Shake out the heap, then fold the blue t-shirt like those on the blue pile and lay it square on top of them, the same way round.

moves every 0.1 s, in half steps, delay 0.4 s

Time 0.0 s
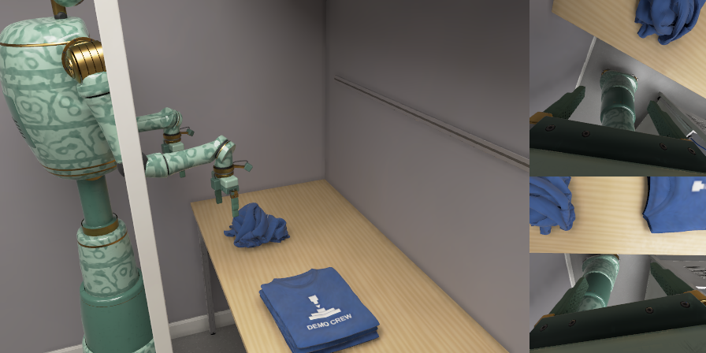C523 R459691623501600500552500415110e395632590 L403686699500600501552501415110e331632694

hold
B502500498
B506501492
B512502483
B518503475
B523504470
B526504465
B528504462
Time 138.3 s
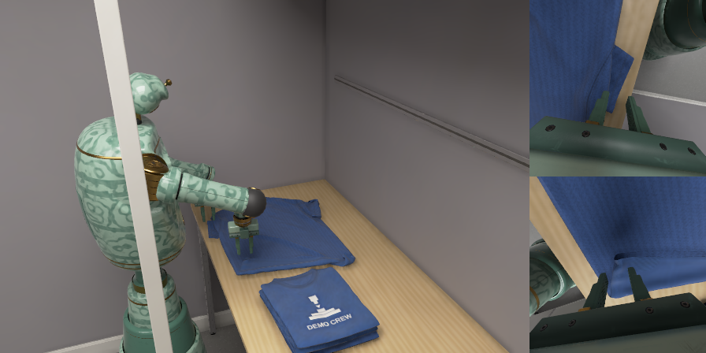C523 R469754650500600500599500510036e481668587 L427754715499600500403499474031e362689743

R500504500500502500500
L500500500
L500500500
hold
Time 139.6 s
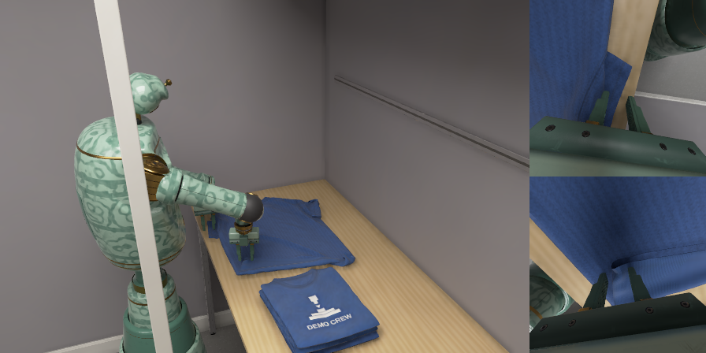C523 R470761651500600500600500497036e479672587 L427761712500600500403500477031e362693740

R500502500 L500504500500502500500
hold
L498504499
hold
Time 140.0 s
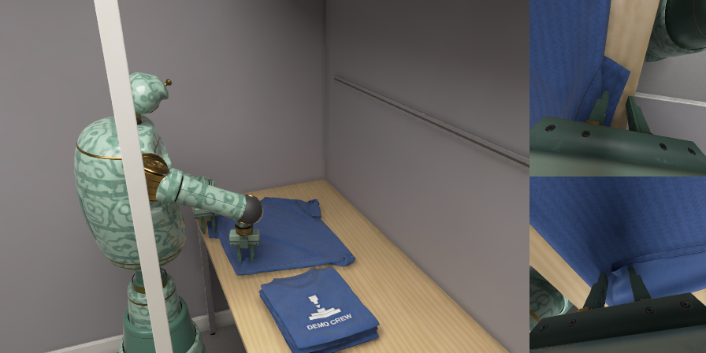C523 R470763651500600500600500497036e478673588 L427764711500600500403500477031e362694739

R500500500500500500464 L498504499500500500469
hold
hold
L498504499
hold
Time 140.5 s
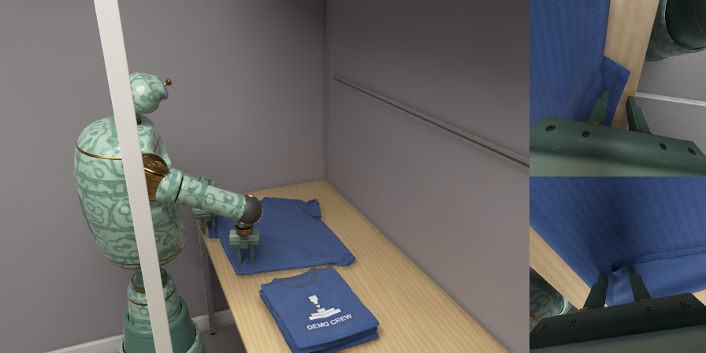C523 R470763651500600500600500497036e478673588 L427764711500600500403500477031e362694739

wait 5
R497490496500498500500 L496502498
R496478491500494500500 L494498499
R497466485498492499500 L491492500499498502500
R494460477498490499500 L491488500e493498501
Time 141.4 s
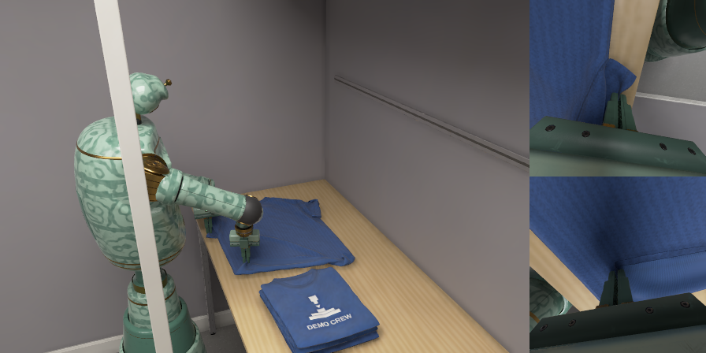C523 R470763651500600500600500497003e478673588 L427764711501600500403501477002e362694739

R494462468499488502500 L492488498499500502500
R496468460499488502500 L492490498
R496472455500488500500 L496490500500502500500
R497478453500488500500 L495492502
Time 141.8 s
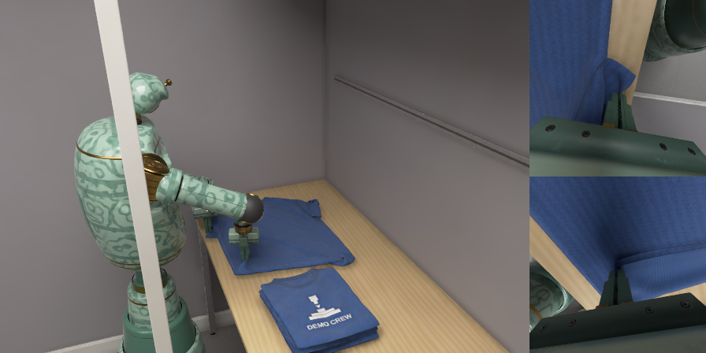C523 R469759649500600500600500500003e480670586 L426763711500600500403500477002e361693739

R498486452499488502500 L495494502500502500500
R499494450497488501500 L494494499500502500500
R498500447498488499500 L494494499500504500500
R498504447500488500500 L494496499500504500500
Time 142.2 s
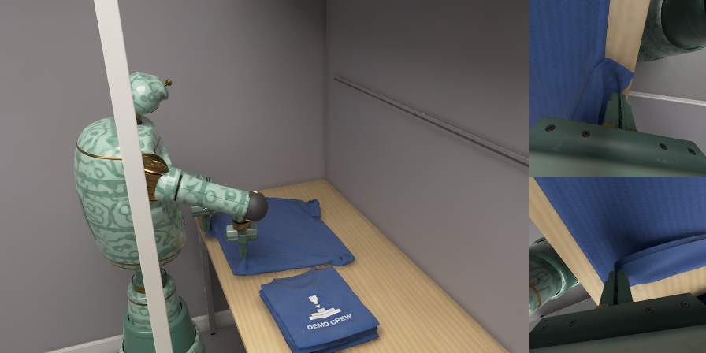C523 R468751641500600500600500509003e483665578 L425761711500600500403499477002e360692740

R499506448500488500500 L494496499500504500500
R501510449500488500500 L494496499
R501514449499488502500 L493498501500504500500
R502520452499490502500 L493498501500504500500
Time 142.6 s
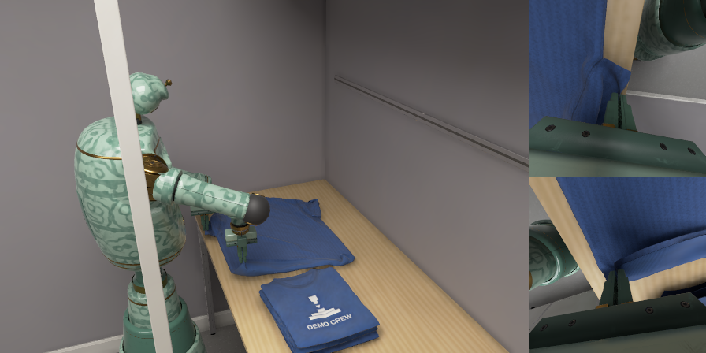C523 R468750629500600500598500519003e484663565 L423759711500600500402500480002e359691741

R504526457498492499500 L494498499500504500500
R504532462498494499500 L494498499500504500500
R504528471500496500500 L494498499
R504522479500496500500 L496498500500502500500
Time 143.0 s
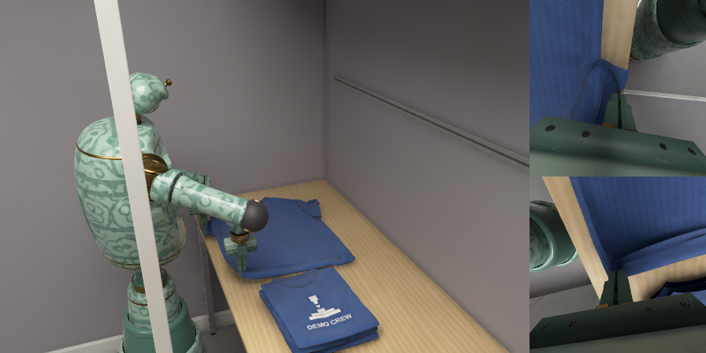C523 R468752618500600500596501528003e483663555 L422759711500600500402500482002e358690742

R501512489
hold
hold
hold
